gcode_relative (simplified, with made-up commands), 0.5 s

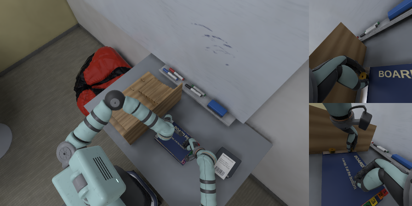R 550 -76 814, -32 38 -87, 77 64 1, 0, tips 13 34 102, 19 41 105, 4 36 100. L 581 76 825, 3 3 -100, -73 -68 -4, 18, tips 14 -24 104, 20 -54 105, 5 -55 105. Base. Camera 307 -203 1872, 26 37 -89, 72 -69 -8

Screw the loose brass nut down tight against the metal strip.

T1 G91 G1 X0.0 Y0.7 Z0.1 A0.0 B0.0 C0.0 S0.5
T1 M100 (thumb) 3.0 22.9 -10.0
T1 M100 (index) -1.5 -14.6 -7.4
T1 M100 (middle) 0.9 -7.2 -4.4
T2 G91 G1 X-1.0 Y1.2 Z0.2 A-0.2 B-0.1 C-34.1 S17.5
T2 M100 (thumb) 0.5 14.7 3.9
T2 M100 (index) 0.9 -6.3 1.4
T2 M100 (middle) 0.1 -7.8 2.9
